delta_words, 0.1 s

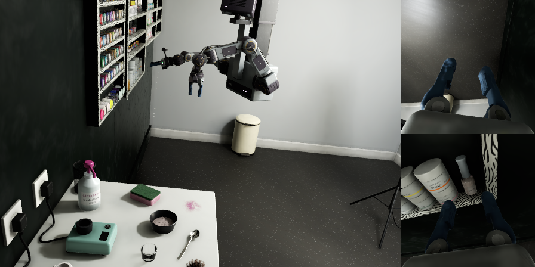R -284 499 2358, -96 27 1, 1 0 100, 40. L 23 505 1760, 0 100 0, -93 0 36, 36. Base. Camera 718, 4 39 92, 99 -11 0

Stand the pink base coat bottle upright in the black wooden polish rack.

R right 12 up 7 tipaway 0 open 10 L right 0 tipaway 0 B500500500
